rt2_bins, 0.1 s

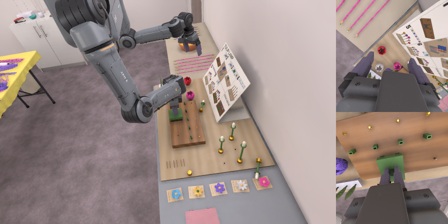R 254 -48 91, 0 -1 -100, -1 -100 1, 14. L 423 280 262, 17 1 -99, 61 -78 10, 94. Base. Camera 257 -845 928, -4 69 -72, 99 -8 -13

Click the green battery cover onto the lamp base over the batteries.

0 128 128 125 128 128 128 255 128 128 128 128 128 128 0 128 128 128
